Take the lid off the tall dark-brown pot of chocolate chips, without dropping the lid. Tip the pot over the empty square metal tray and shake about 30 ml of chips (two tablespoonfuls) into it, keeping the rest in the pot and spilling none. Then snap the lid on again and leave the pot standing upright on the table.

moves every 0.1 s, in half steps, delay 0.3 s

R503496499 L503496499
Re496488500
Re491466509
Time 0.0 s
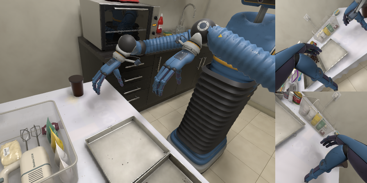C535 R477604411500600500419500441116t515473639i523611642m506611642r489611637e516590541 L541575380500600500580500559116t515527639i523389642m506389642r490388637e652552316

Re488452514
Re489450512
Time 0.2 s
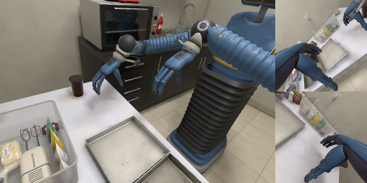C535 R477605411500600500419500441116t515473639i523611642m506611642r489611637e516590541 L541575380500600500580500559116t515527639i523389642m506389642r490388637e652552316

Re490452511
Re491450509
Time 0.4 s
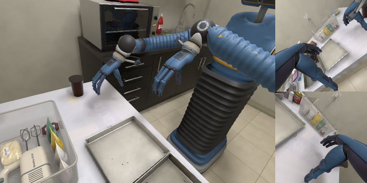C535 R477605411500600500419500441116t515473639i523611642m506611642r489611637e515587542 L541575380500600500580500559116t515527639i523389642m506389642r490388637e652552316

Re491450504
hold
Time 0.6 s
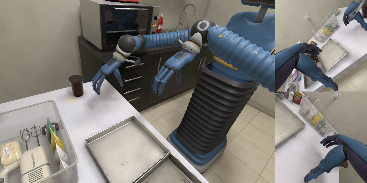C535 R477605411500600500419500441116t515473639i523611642m506611642r489612637e513578545 L541575380500600500580500559116t515527639i523389642m506389642r490388637e652552316

hold
hold
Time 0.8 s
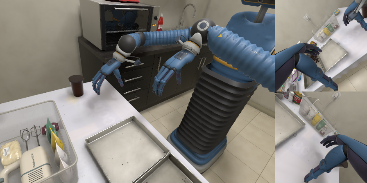C535 R477605411500600500419500441116t515473639i523611642m506611642r489612637e513575546 L541575380500600500580500559116t515527639i523389642m506389642r490388637e652552316

Re499496497
hold
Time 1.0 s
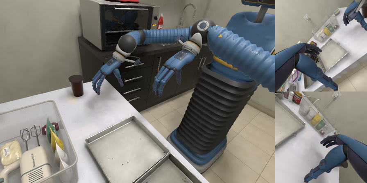C535 R477605411500600500419500441116t515473639i523611642m506611642r489612637e512571546 L541575380500600500580500559116t515527639i523389642m506389642r490388637e652552316

hold
R500472496496500503500 L485504508504498506500
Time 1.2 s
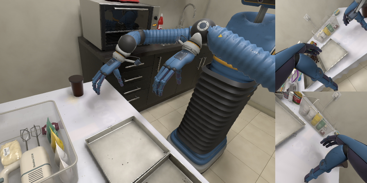C535 R477605411501600500419500441116t515473639i523611642m506611642r489612637e512571546 L541575380500600500580500559116t515527639i523389642m506389642r490388637e652552316

R495444493494498504500 L464512518510498512500
R489424490491498504500 L447520529512496517500
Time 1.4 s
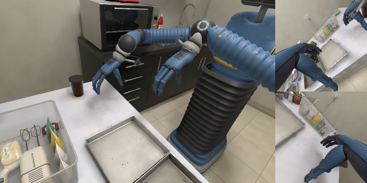C535 R477604411500600500419500441116t515473639i523611642m506611642r489612637e512570547 L541575380500600500580500559116t515527639i523389642m506389642r490388637e652552316

R488414487488498505500 L435524535514494521500
R485408486487498504500 L423528537519494525500e465548525
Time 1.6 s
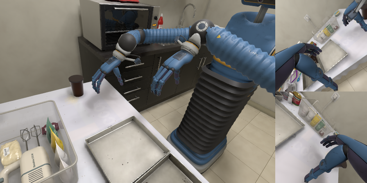C535 R476601410499600498420498441116t515473639i523611642m506611642r489612637e512570547 L538576381497600502580501560116t515527639i523389642m506389642r490388637e651553316

R482410482486498506500 L417530541520494528500
R478414478486498506500 L413532543520492528500
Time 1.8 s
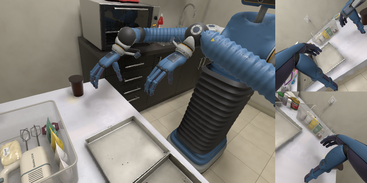C535 R474590409497600493420494440116t515473639i523611642m506611642r489612637e511566546 L529579386489599508578504562116t515527639i523389642m506389642r490388637e646559320

R473420473486498506500 L412532545520492528500
R469428473485500508500 L412534545520494531500e460566543
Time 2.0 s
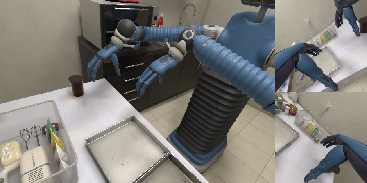C535 R472583407496599490421491440116t515473639i523611642m506611642r489612637e511565546 L522582389482597513577506563116t515527639i523389642m506389642r490388637e645561321

R471438474485500508500 L412536545520494531500e464566545
R480454478488498505500 L413536543519492530500e461570550
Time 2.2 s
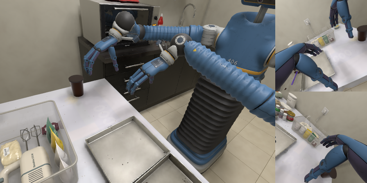C535 R470575404494599484422486440116t515473639i523611642m506611642r489612637e511562544 L511585394472594519575508566116t515527639i523389642m506389642r490388637e640567325

R486468484494498504500 L414536546520492528500e460572556
R493482492496500503500 L414540546520492528500e462574562
